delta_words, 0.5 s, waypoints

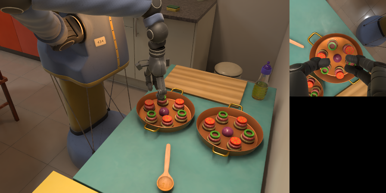R 45 604 858, 0 100 0, -29 0 96, 38, tips 0 -31 159, 15 29 160, -15 29 160. Base. Camera 729, 0 59 81, 100 0 0

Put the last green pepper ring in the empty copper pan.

R right 40 up 45 away 72 tipaway 0t500501500i500500500m500500500 B500500500
